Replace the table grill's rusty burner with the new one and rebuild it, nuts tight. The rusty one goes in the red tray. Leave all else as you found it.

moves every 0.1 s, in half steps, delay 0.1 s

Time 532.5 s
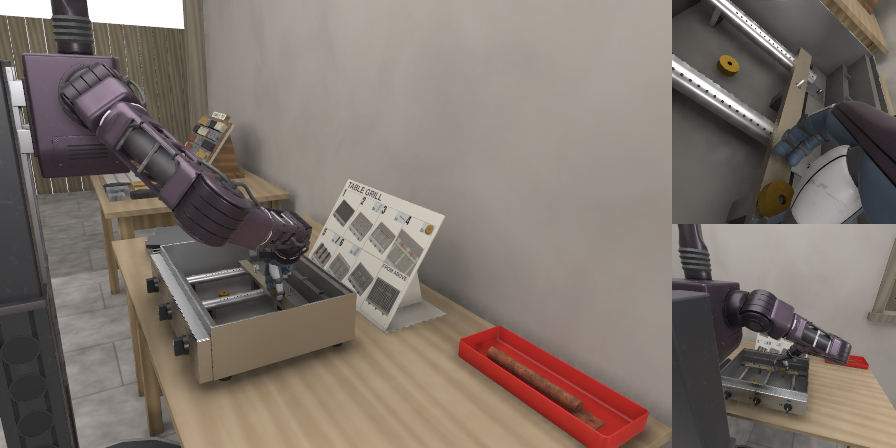C519 R470625490500600500465500594049t512508604i520569605m506570605r491534555l482533550e456555413

R503500507
R504500512
R493500512
R477500511
R471500517
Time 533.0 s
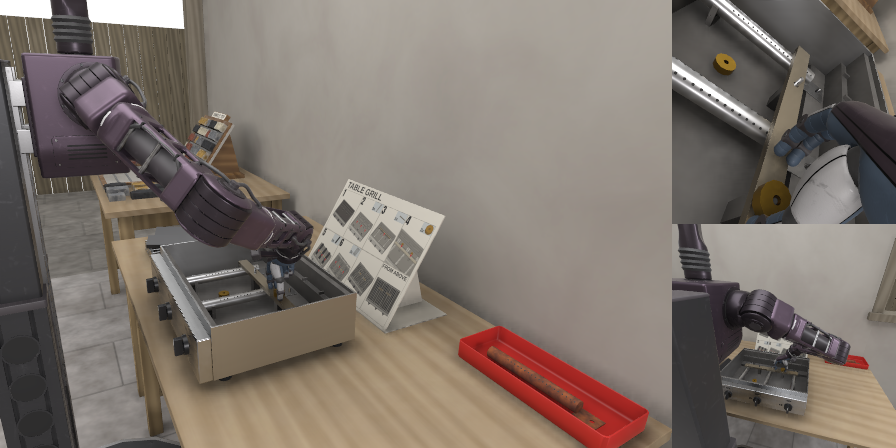C519 R470625491500600500465500594050t513507604i520569605m506570605r491534555l482533550e457556414

R475500525t500504500
R489500533t500506500m500500501
R504500535t499507500
R519500530t497508500
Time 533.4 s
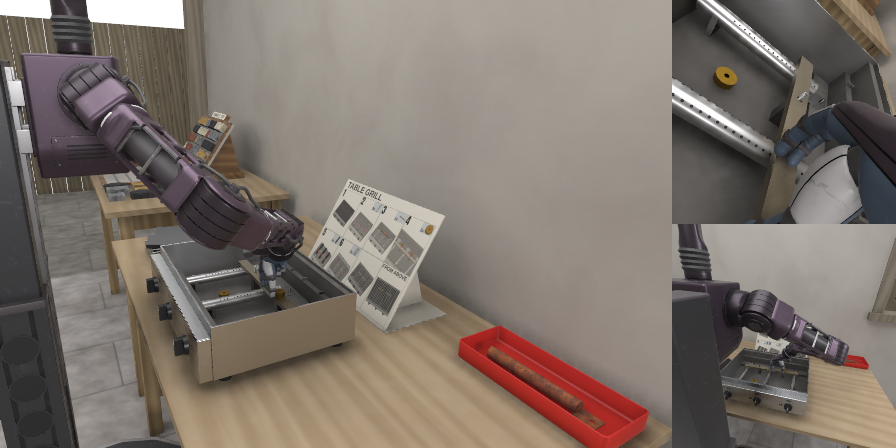C519 R465625495500600500465500594052t515504604i520569605m506569605r491534555l482533550e457557416

R531500519t494507500m499502501e512500522
R536500503t492503500
R535502489t491498500m500501500
R525502475t493494500
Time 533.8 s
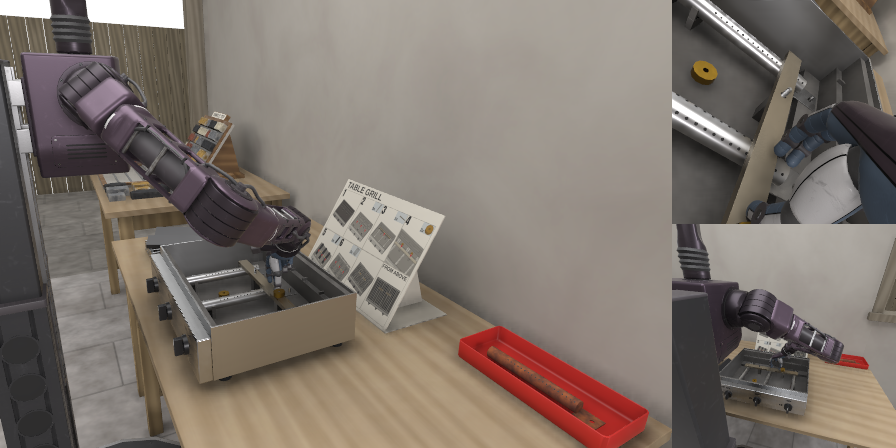C519 R470625499500600500465500594040t515517604i520570605m505570606r491534555l482533550e459558420

R511502467t496492500
R492500467t499492500m500500499
R478500475t501494500
R466500486t503496500
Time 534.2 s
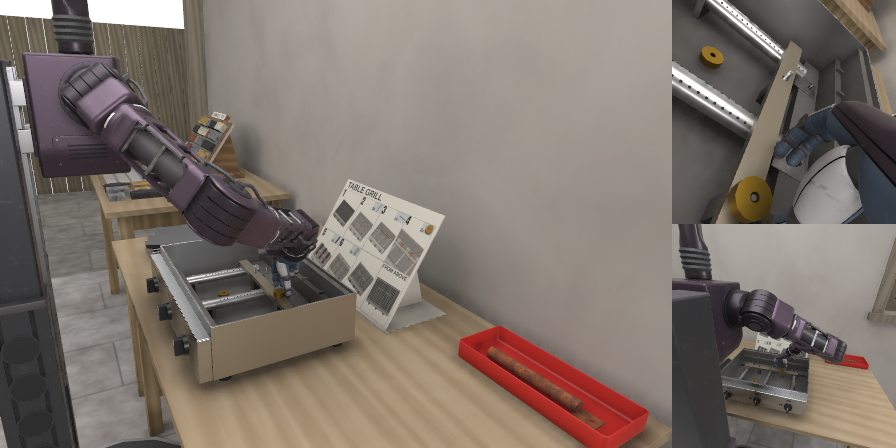C519 R473625493500600500465500594047t508511604i519571605m505570606r491534555l482533550e458556417

R458500493t506496501i502497500
R453500504t508497501i504497500
R452500517i507498501
R459500529t506509500m501498500
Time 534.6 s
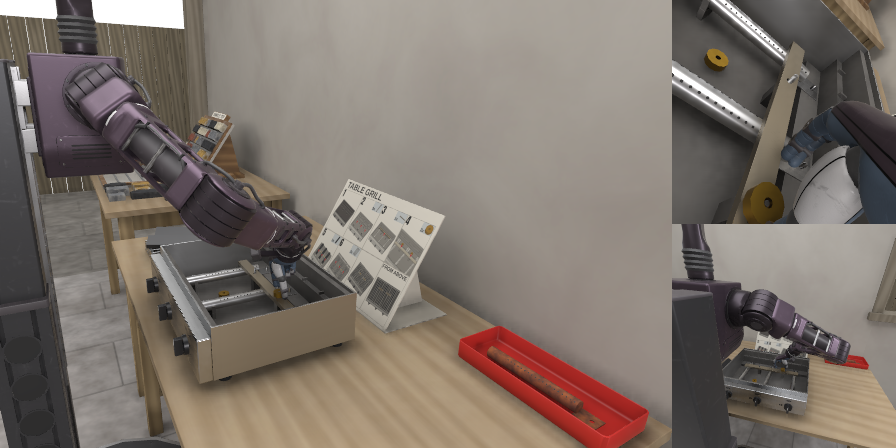C519 R471625493502600501467500594053t507504604i512570605m504570605r491534555l482533550e457555414

R487500539t506521500i503498500m501495499r500500498l500500498
R517500537t501525499i500496500m500493499
R535502524t498519498i499495499m500494499r500500497
R536502503t498493500i500502500m500504501r500500502l500500501
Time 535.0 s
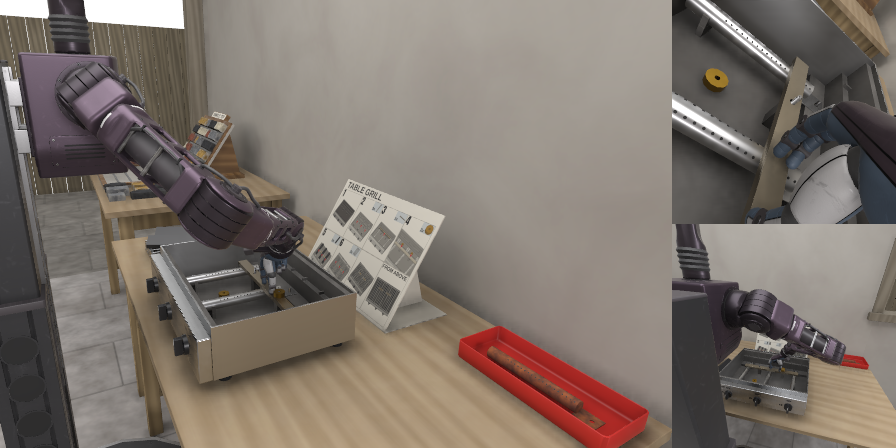C519 R466625498500600500465500594038t514516604i520567605m505566604r491534554l482533548e458558419

R530500486t499487501i500505500r500500502
R517500476
R507500469t501491500i500502500l500500501
R491500466t502492500
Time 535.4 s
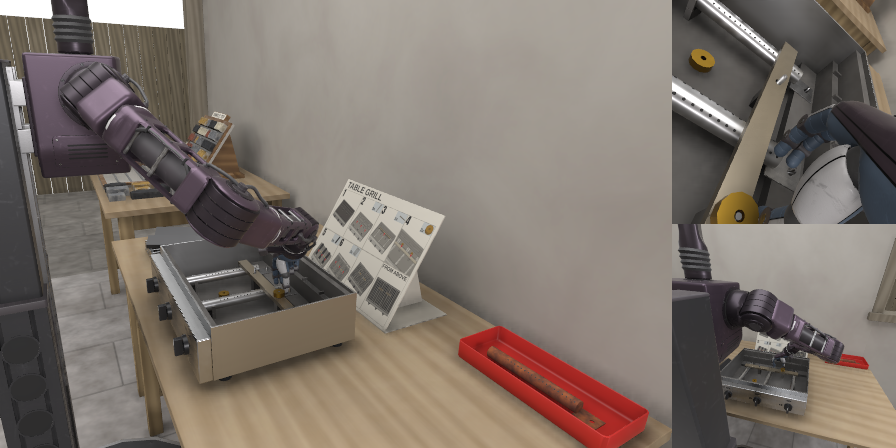C519 R473625497500600500465500594042t511514604i520570605m505569605r492533555l482533549e458558420

R478500470t503492500
R476500478
R481500486t503498500i501499500
R490500494t500502500
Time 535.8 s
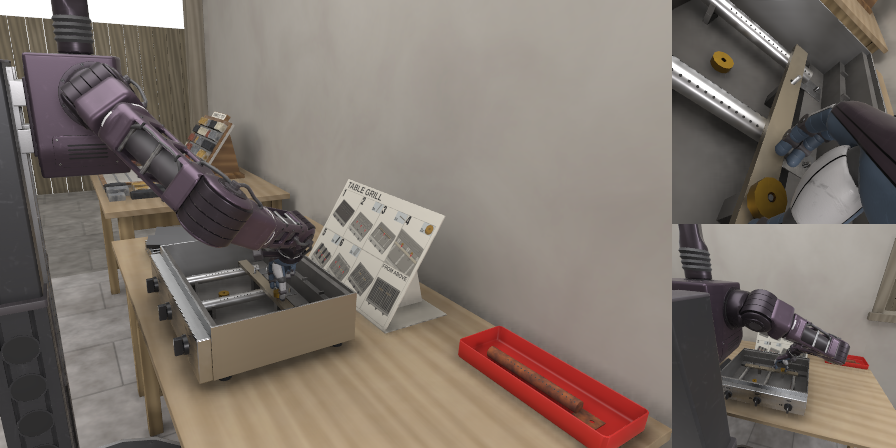C519 R471625491500600500465500594052t513505604i519571605m505570605r492534555l482533550e457556415

Rt499503500
Rt499503500
Rm502498500
hold
R497500493t500506500i500495500m502495500
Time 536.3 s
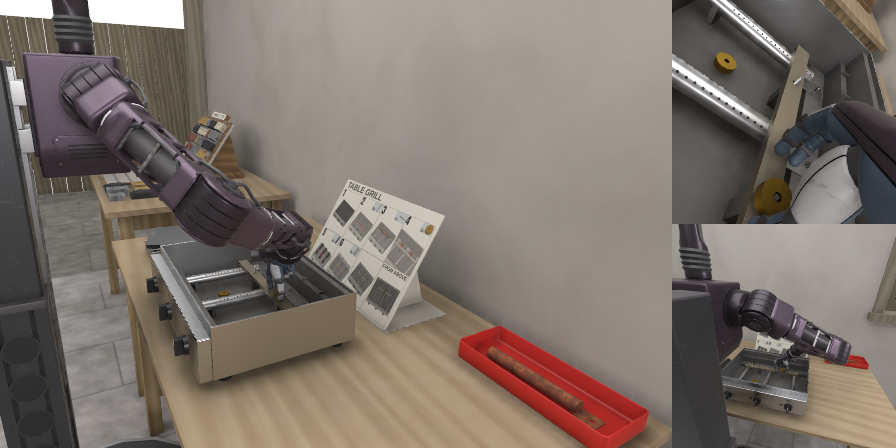C519 R470625490500600501465500594050t513508604i520570605m503571605r492534555l482533550e456555414

R506500487
R509500485499484502500i500495500
R505500491499456502500t500503500
R499500497500434500500m502495499
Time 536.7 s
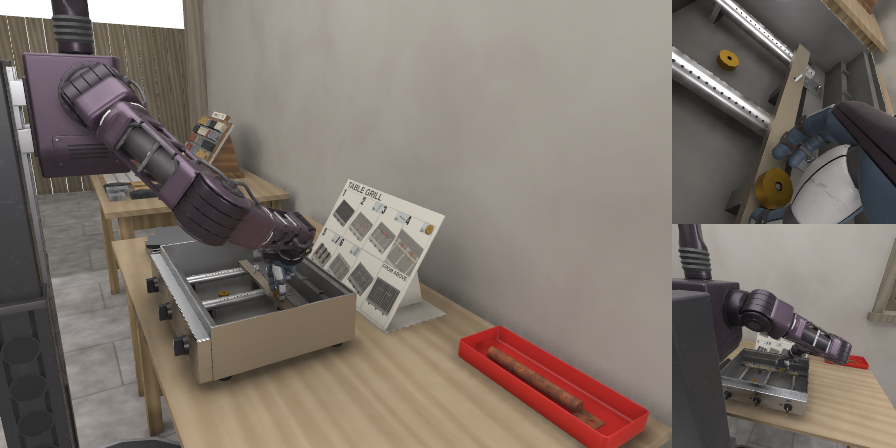C519 R472625488500600501462500593042t513513604i520565605m504571606r492534555l482533550e456555414

R494500499498424499500e526506549
R489500495497438501500t500506500i500494500m503489499
R485500493t500511500i500488500m504488500
R494500499500490500500m501488500
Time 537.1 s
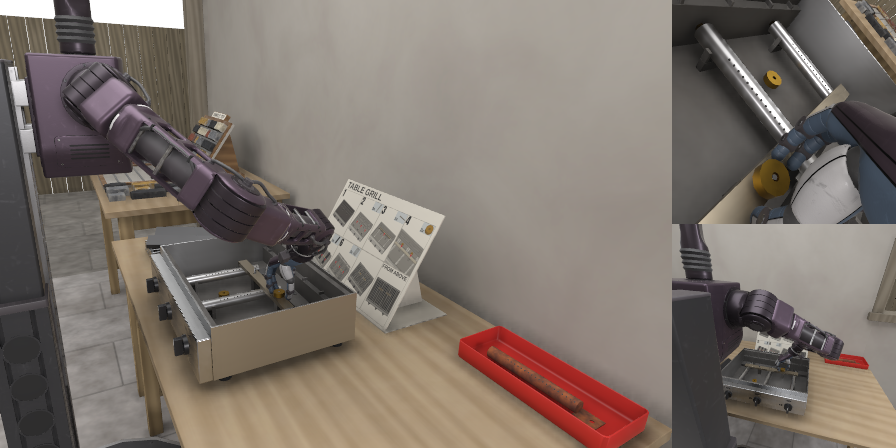C519 R473625488500600500426500567036t513515604i520563605m505565605r492534555l482533550e461556422

Rt500504499i499498499m500498499
Rt501514496i499495498m500495498r500501498l501500498
Rt502524491i498489496m499491496r500500497
R499500502500504500500t502526490i498487496m499489495
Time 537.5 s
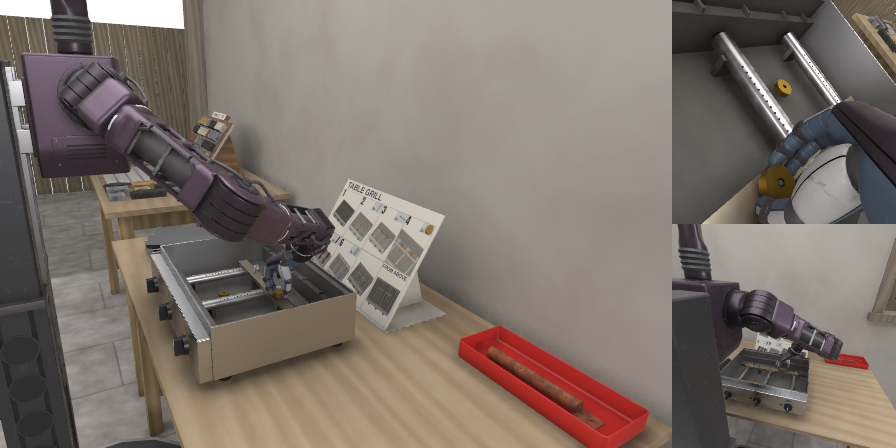C519 R472625488500600500423500564022t513522604i520556605m505557604r492534555l482533550e461557423

R498500503500530500500t503526490i498486496m499488496r500500498l500500498
R498500503500560500500t503526490i498485496m500488496r500500498
R499500502500578500500m500489496r500500498l500500498
R499500502500582500500t504527489r500500498l501501498
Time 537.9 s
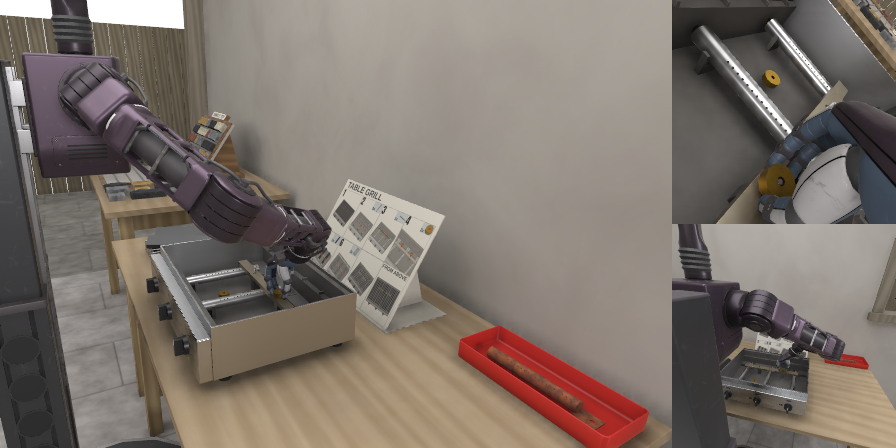C519 R472625488500600500437500578018t512524604i520554605m504554604r492534552l482533547e459556419

R499500502500582500500
R502502501501582498500t506527489i497487495r500500498l500500498
R502502501501580498500
R499502502500580500500
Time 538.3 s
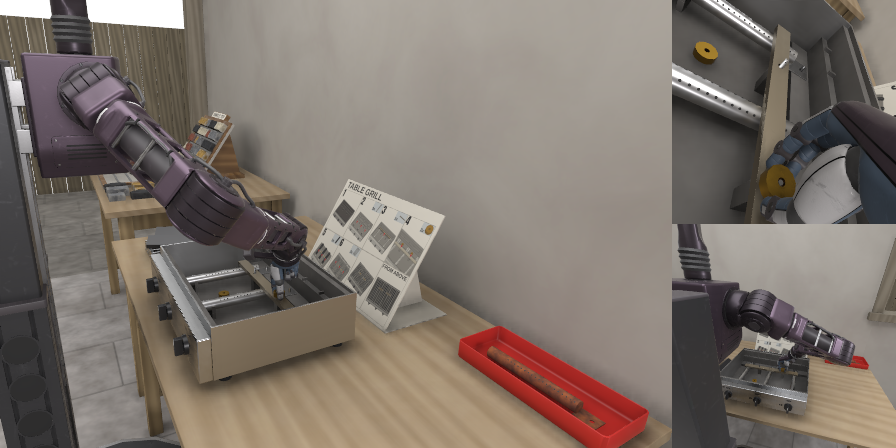C519 R472625488500600500490500599018t509524604i521553605m505555604r492534550l482534545e454553410

R501502503500580500500t509527489r500501499l500501499
R503500502500576500500
R507500500499552497500i498490496m500487494r500501499
hold
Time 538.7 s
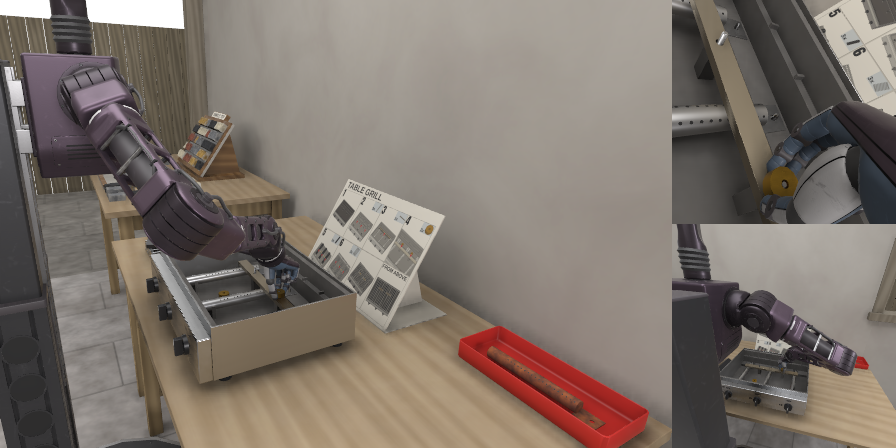C519 R471625488499600500543500590017t511525604i520552604m505556605r492534548l482534543e447559406

R506500499
hold
Rr500501499
R506500499500512500500
R506500499500534500500
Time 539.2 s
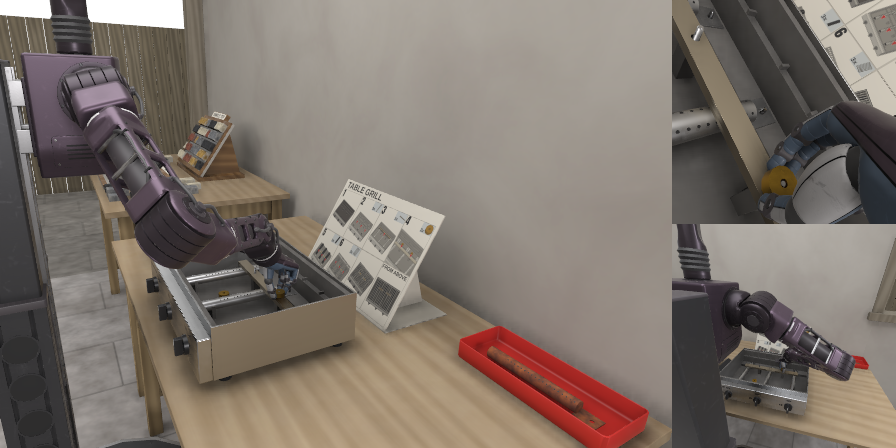C519 R471625488500600500551500586017t512525604i520552604m506556604r492535547l482535543e445561406

R506500499498546499500
R506500499498546499500
R504500498498534499500
hold
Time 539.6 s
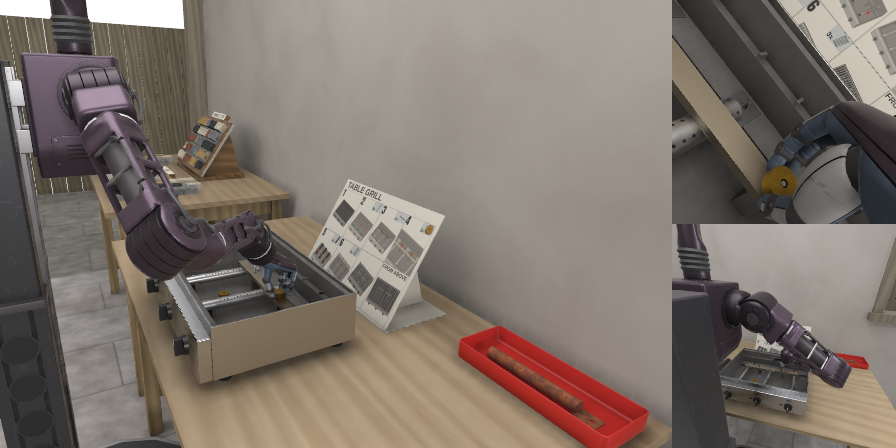C519 R471625488500600501572499570017t511525604i520552604m506556604r492535547l482535543e440567407

R507500497
Rt509526489m498485494r499501500
hold
R507500497497506501500
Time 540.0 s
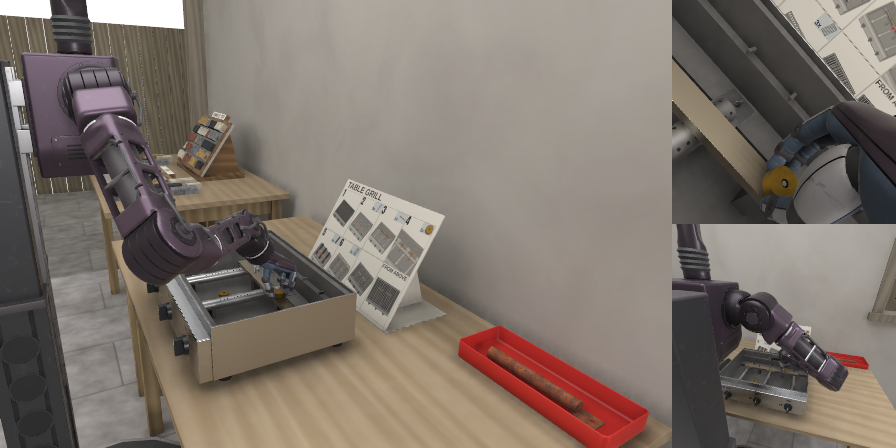C519 R471625489500600501576499565017t510525603i520552604m506557604r492536547l482535543e439569408

R505500496497524501500
R505500496498542499500
R505500496498548499500
R505500496497542501500
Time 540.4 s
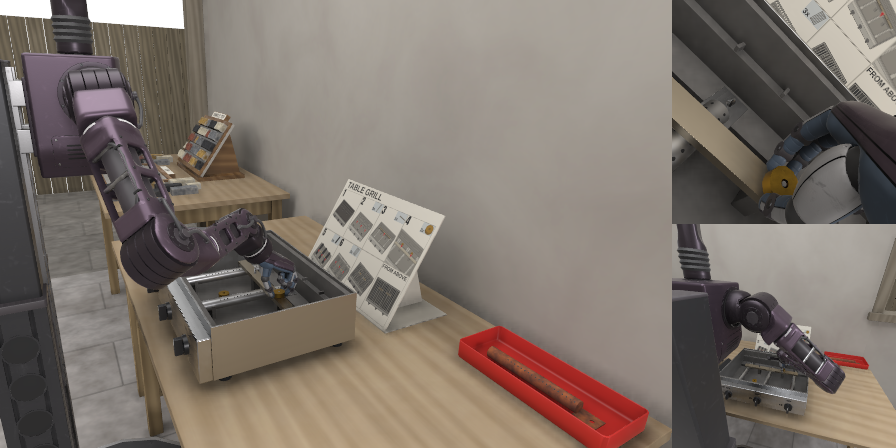C519 R471625489500600501584500554017t511525604i520552604m504556604r491536547l482535543e437572410

R504500493497526501500
R504500493498512499500
Rt510526489i498491497
hold
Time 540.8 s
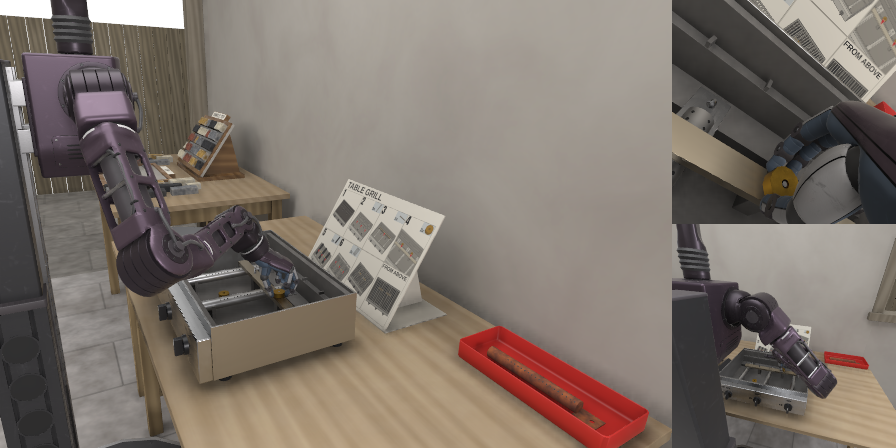C519 R471625489500600501593500537017t510525604i520551604m504557605r491536547l482535543e434577413

hold
Rt505514496i499496499m500492497
Rt499500500i500500499m500499500
Rt500498500i500502500m500502500
Rt500496500i500504500m499504500
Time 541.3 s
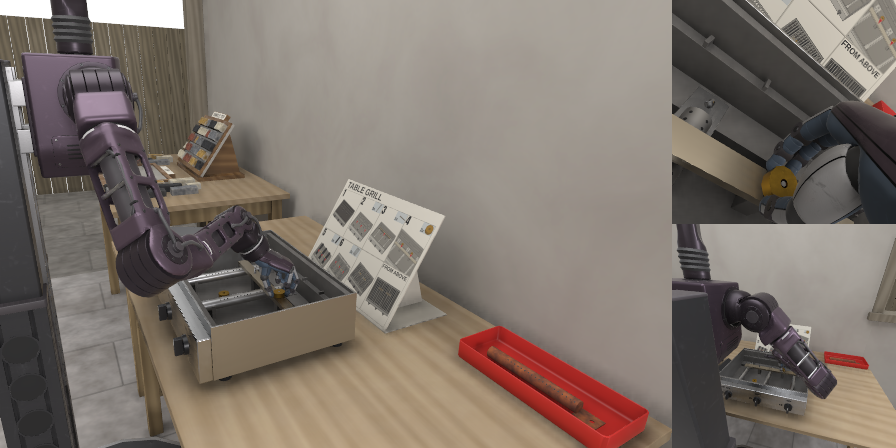C519 R472625489501600501593499536020t510523604i520553604m505558605r491536547l482535543e433577413

Rt500492500i500507500m500508500r500500501l500500501
Rt501492500i499508500m500505500r500500503l500499503
Rt502495500i499507500m501502500r500498505l500499502
Ri500504500r500499503l501499504
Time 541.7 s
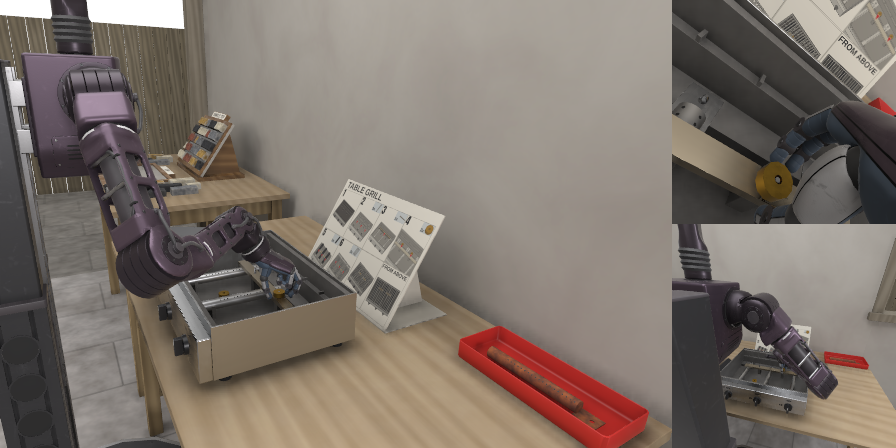C519 R472625487501600500593499536035t511515604i520561605m504564605r491536549l481534545e433576413

R498500503499480502500t501500500r500499504l500500503e518478485
R499500502499446502500r500499504
R500500500500420500500i500499501
R500500500500410500500l501500501
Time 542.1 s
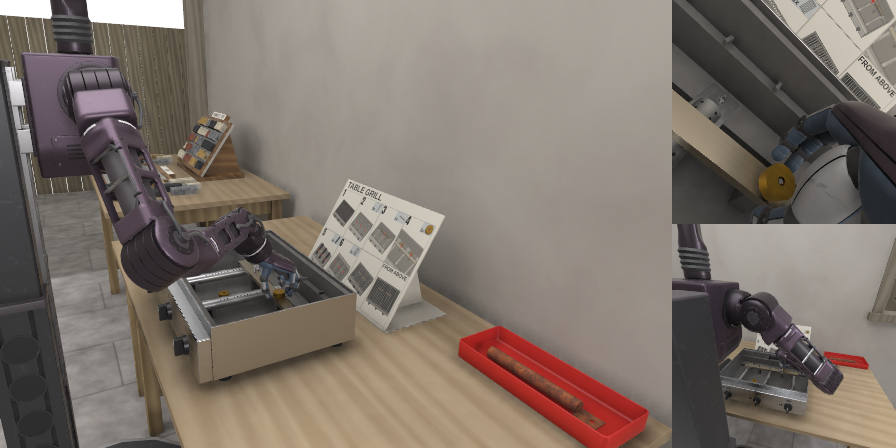C519 R472625488500600500582500557036t512515604i520564605m505563605r491534554l481534548e437572410

R499500502502408501500
R499498502501408503500
R500498500502410501500
R501498498500414500500l500499501
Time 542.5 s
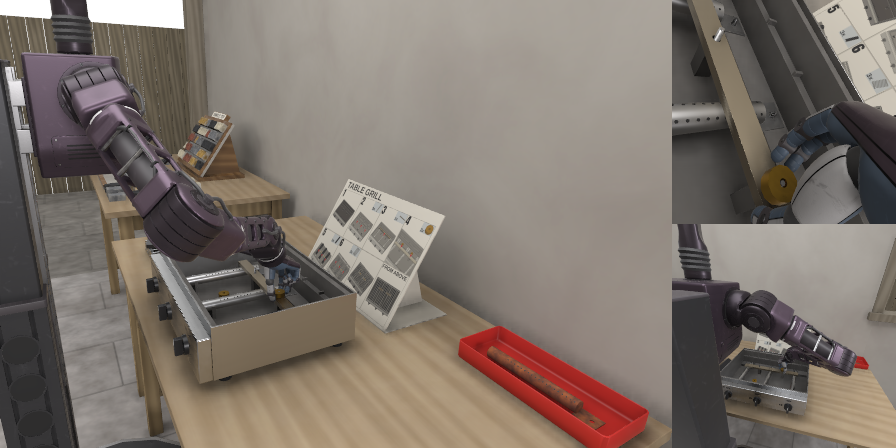C519 R472625488500600499531501595036t512515604i520564606m505563605r491534555l482534549e448558406

R500498500502430501500
R497498501502460501500t498505500m500499500e524482515
R493498500t495515498i502490499m500494499r500500498l500500499
Rt495526494i502485497m500489497l501500498
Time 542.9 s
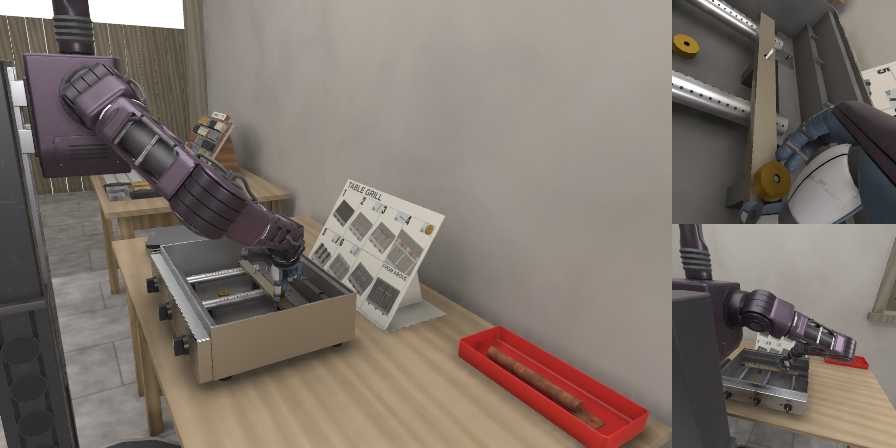C519 R473625488500600500493500600040t521513604i517568606m505563605r491534555l482533550e456551410

Rt496532491i502480496m500487496r500500497
Ri502480496m500492497l501501498
R492498502499504502500t493526491i502479496m500494498r500500498l501500498
R493498500499524502500i502478496m500494498r500500498l500500498
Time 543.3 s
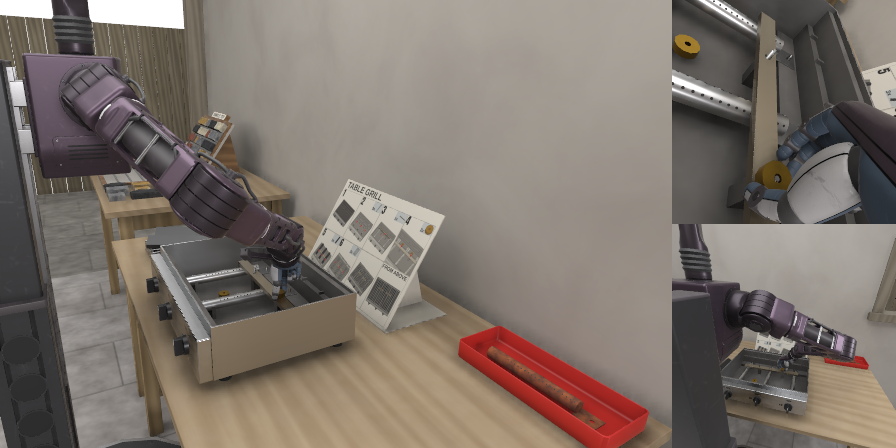C519 R473625488500600500494500600024t525524603i516568606m505554603r491534552l482533547e456551410

R493498500500540500500t492523491i502477495m500493498r500500498l500500498
R494498501500542500500
R494498501500534500500r500500498l500501498
R496500502500518500500i500482496m499491497r500501498
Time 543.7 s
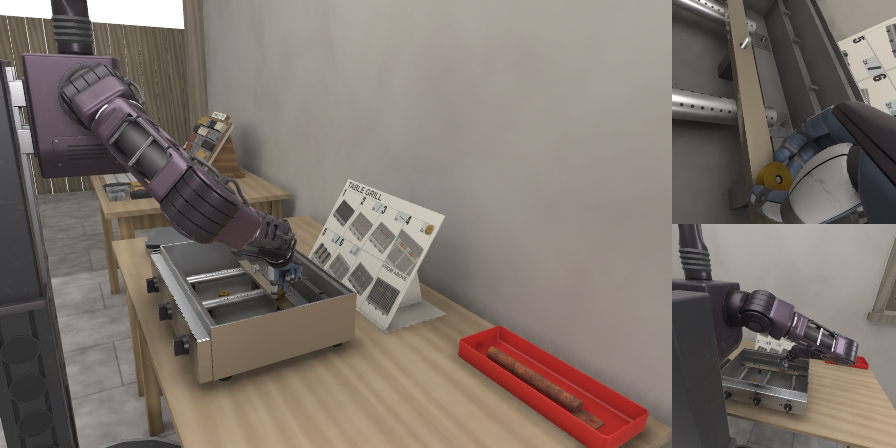C519 R472625488500600500519500598021t520525604i518563605m505555604r492533550l482533545e454552408

hold
Rt499523490i500484496m500491496r500501498l500501499
hold
R495500504500502500500
R495500504500518500500
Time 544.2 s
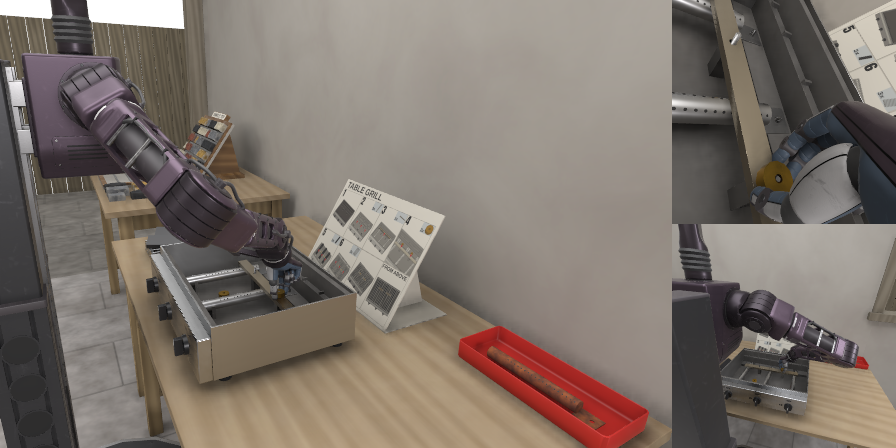C519 R472625488500600500524500597020t519525603i518562605m505554603r492535548l482535543e453553407

R493500503499538502500
R495500504500546500500t500524490r500501499
R495498504500542500500
R497498505500528500500t504524490i499489497m499490496
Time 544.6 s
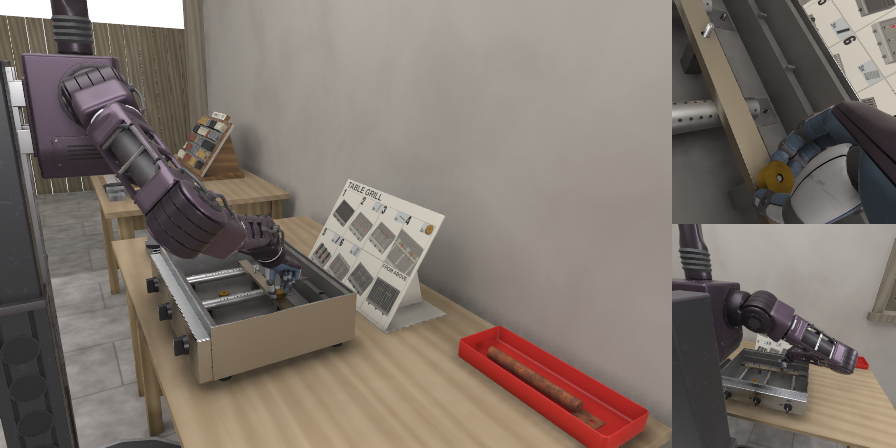C519 R472625487500600500547500588019t516525603i519559605m505555603r492535547l482535543e449557406

hold
Rt507524489r500501500
hold
Rt508524489
Rt505515495i500494499m500493498
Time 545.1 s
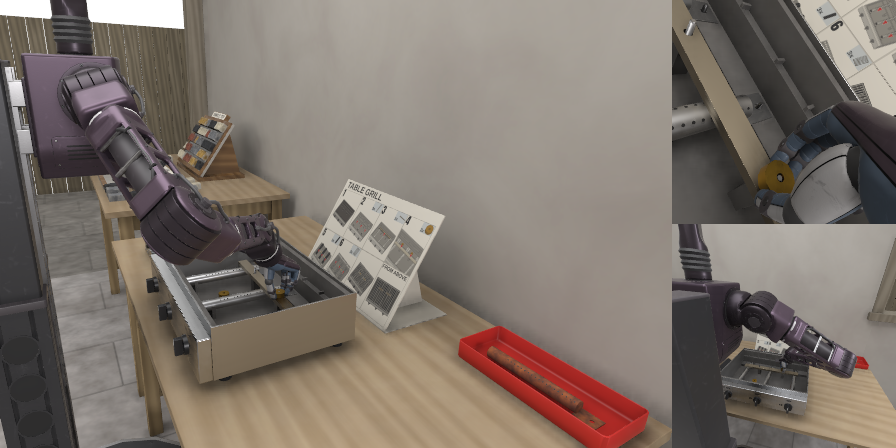C519 R472625487500600500554500584019t516525603i519558605m504555604r492536547l482535543e447559406

Rt500503500i500499500m500499500
Rt496497500i500502500m500502500
Rt496496500i500505500m500504500
Rt496493500i500507500m500506500r500499501l500500501
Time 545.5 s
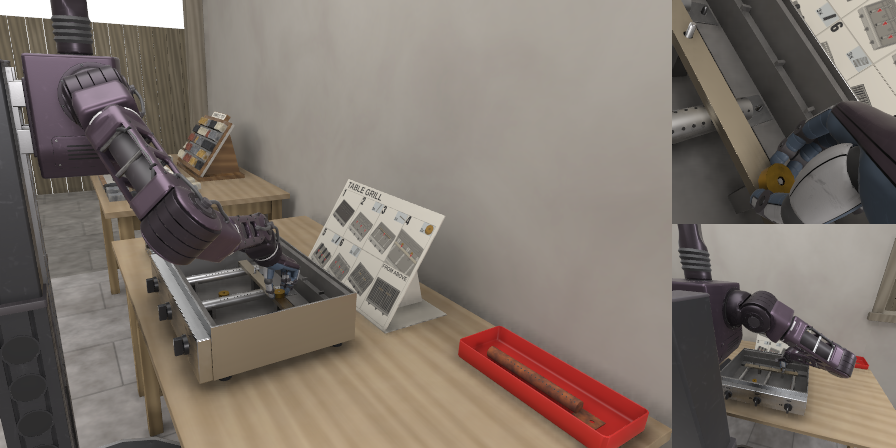C519 R472625488500600500554500584022t518523604i519558605m504556604r492536547l482535543e447559406

Rt496492501i501503501m501507501r500498503l500499503
Rt496493501i501501500m501504501r500499503
Rt498497500r500499506l501498504
R499488502500498500500t499500500r500499504l501499503
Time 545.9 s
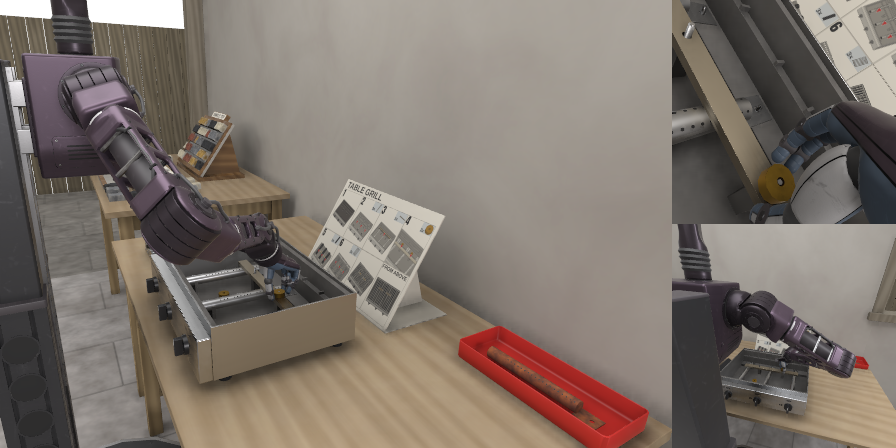C519 R472625488500600500554500584035t513515604i519563605m505563605r492535550l481534546e447559406

R499458502500490500500r500500503l500500502
R496440502500480500500r500500502l500500501
R486450508500470500500l500500501
R475470517500464500500r500500502
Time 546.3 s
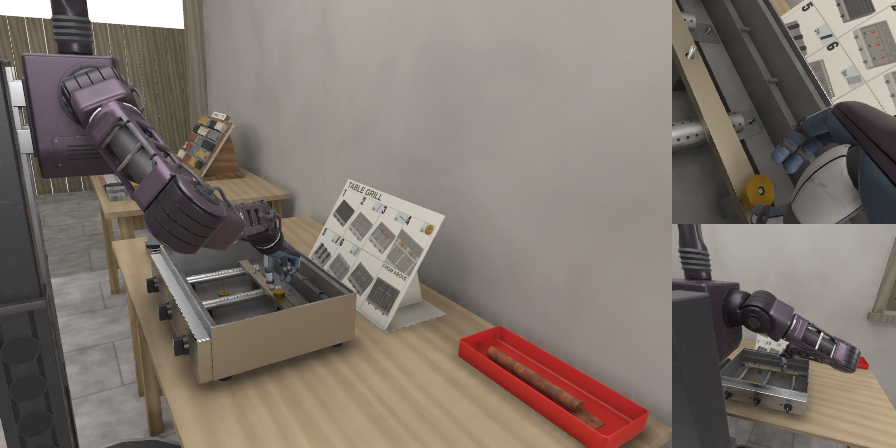C519 R471617488500600500546500589035t513515604i520563605m505563605r492534554l482533549e449555404

R461486525500460500500l500500501
R451494531500460500500
R447498533500460500500
R446500535500460500500
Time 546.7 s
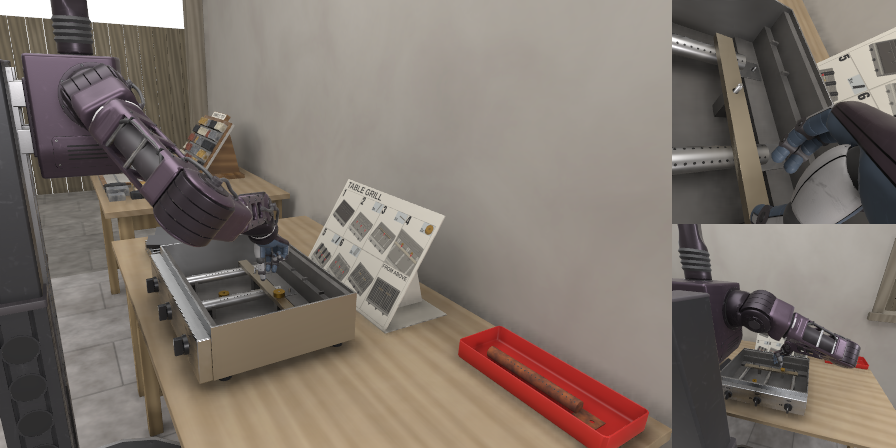C519 R463614493500600500520500598034t513516604i520563605m505563605r492534556l482533550e452552406

R444500534500460500500
R444500534499460502500
R447500533499460502500
R447498533500460500500
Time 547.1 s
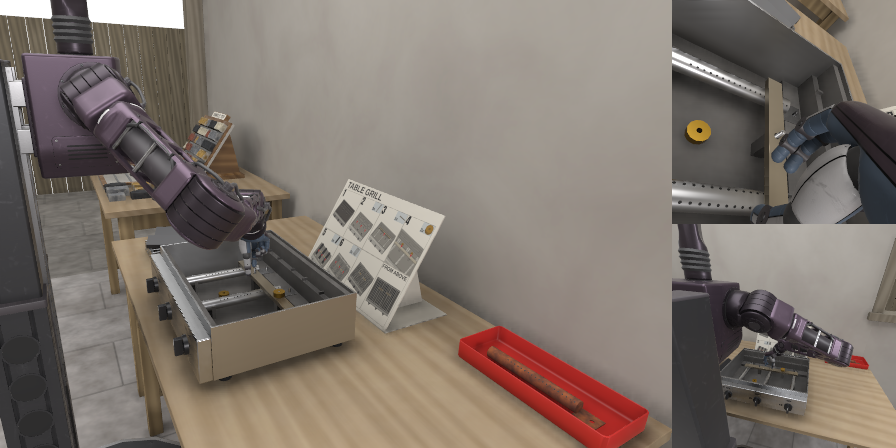C519 R452614499500600500491500600034t513516604i520563605m505563605r492534556l482533550e455555411

R447500533500460500500
R444500534500460500500
R446500535500460500500
R451510531500464500500
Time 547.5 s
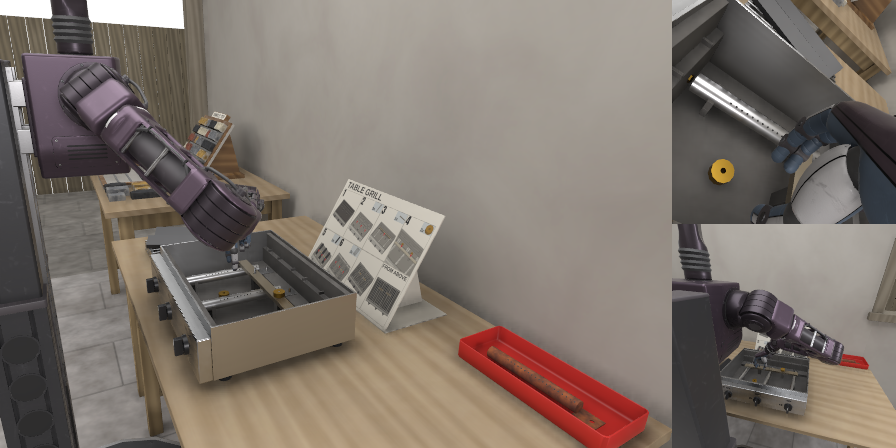C519 R441614506501600500463500593034t513516604i520563605m505563605r492534556l482533550e457559419

R462538523499472502500
R474552515499482502500
R489534507502492501500
hold
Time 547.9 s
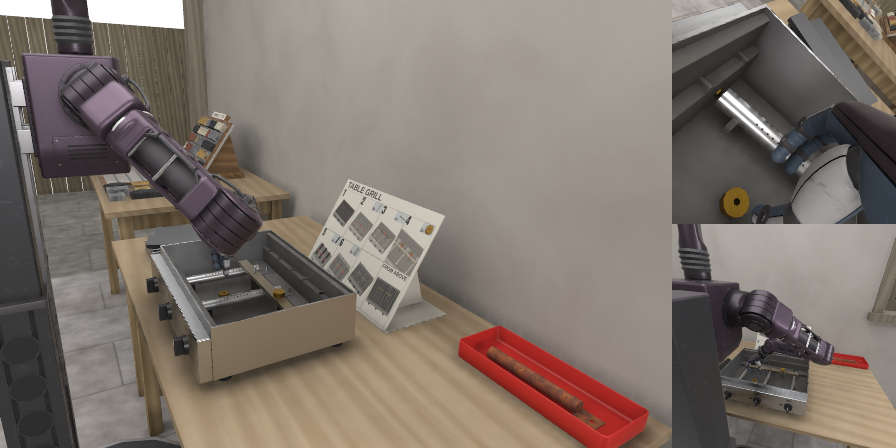C519 R435621510500600499447500585034t513516604i520563605m505563605r492534556l482533550e458564427

hold
hold
R500540500
R503578499
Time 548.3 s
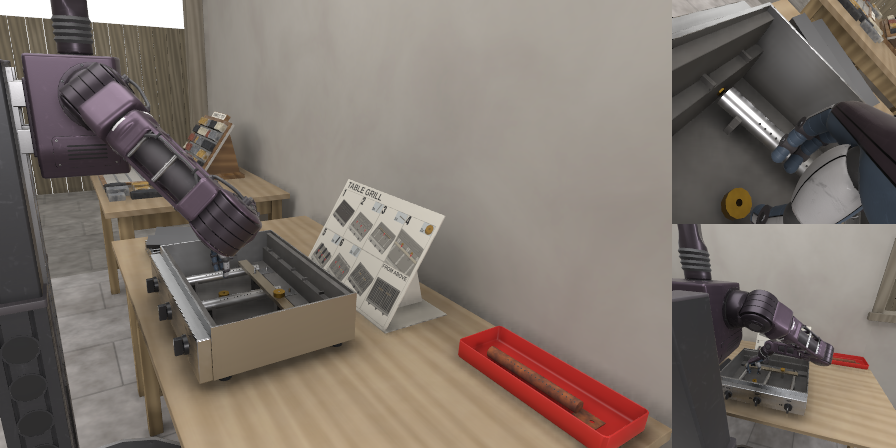C519 R435622510500600501447499585034t513516604i520563605m505563605r492534556l482533550e458565428

R502582501
R500562500
R500532500
hold
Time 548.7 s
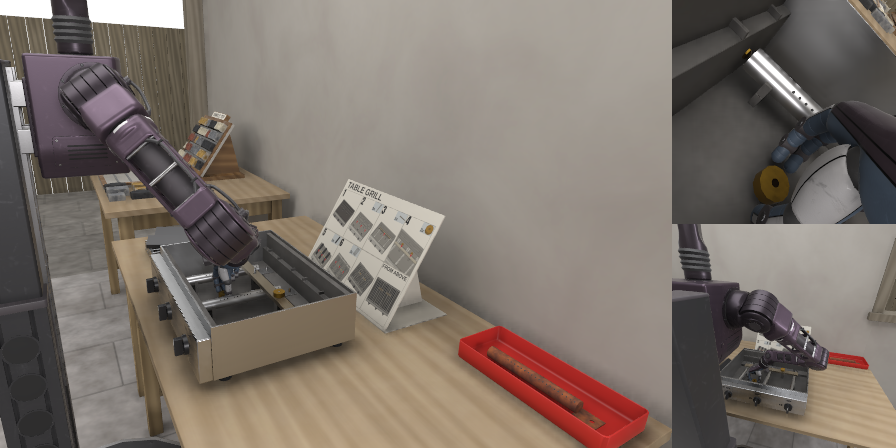C519 R435637510499600500447499585034t513516604i520563605m505563605r492534556l482533550e454569430

R499500502
Rt500506500i500495500m500495500
Rt500502500i500498500m500499500
Rt500507499i500498500m500498500r500500499
Rt501512498i500495500m500495499r500500497l501500498
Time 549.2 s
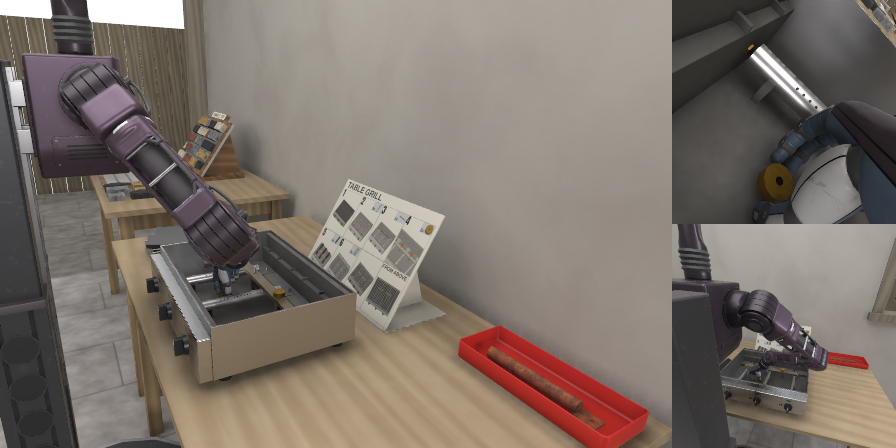C519 R435638510500600500447499585029t513518604i520560605m505560605r492534556l482533550e454570430

Rt501515497i499493499m500493498
Rt501512497i499493499m500493498
Rt500509498m500494499r500500498l501500498
Ri500493499r500500498
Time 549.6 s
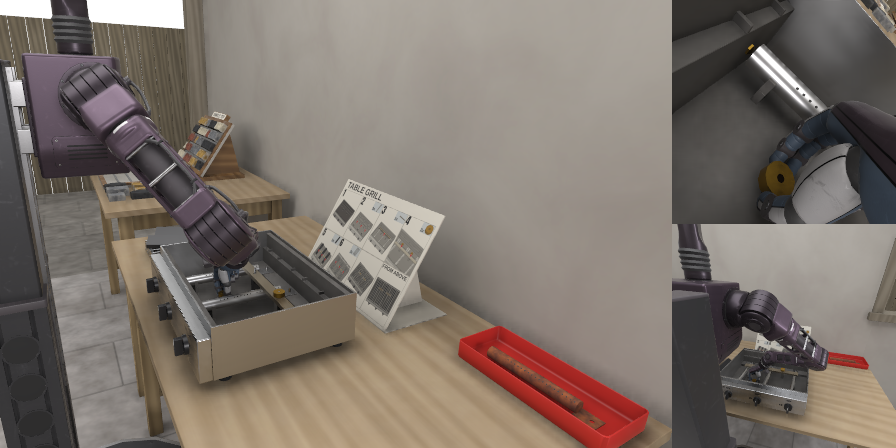C519 R435638510500600500447499585020t513525604i519558605m505558604r492534553l482533548e454570430

Rr500500498l500500498
Rt501512497i500493498m500494498r500500498l500500498
hold
Rt501513496i499493498m500493498r500500498l500500498
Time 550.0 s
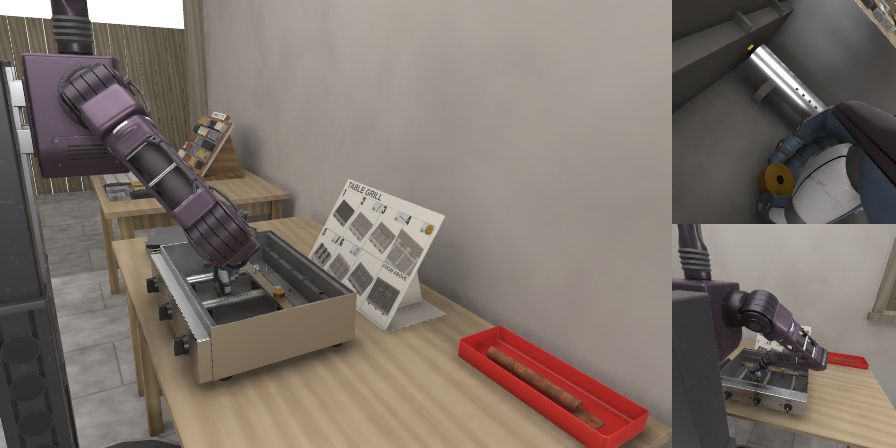C519 R435638510500600501447499585020t513524604i520556605m505557605r492534551l482533546e454570430

R497476501498496499500t501514496r500500498
R499430502498490499500l500501499
R506398506500486500500m499493498r499501499
R518396513500480500500e543448510
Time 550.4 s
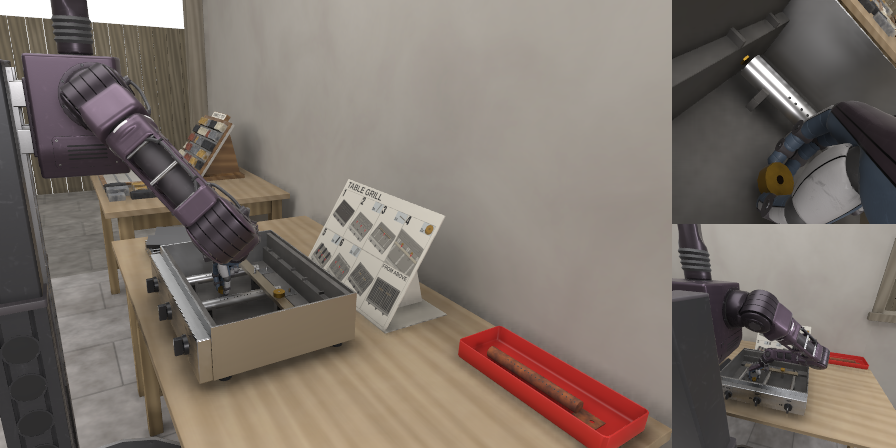C519 R435632510500600500445500583019t513524604i520556605m506557605r492534548l482533544e456568430

R543420526500472500500
R571458544499466502500
R579490551499466502500r500501499l500501499
R564514542500474500500
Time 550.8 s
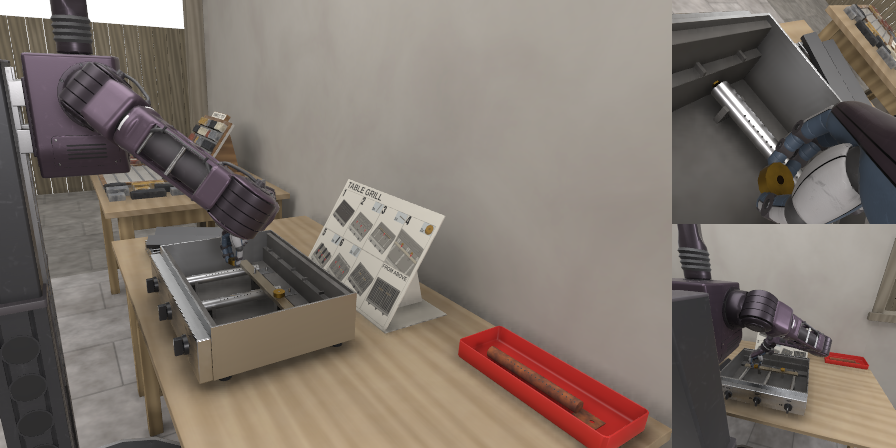C519 R444616515500600500430500572019t513525604i520556605m505557605r491535548l482534544e464559436

R539518524500482500500
R515512509
hold
hold
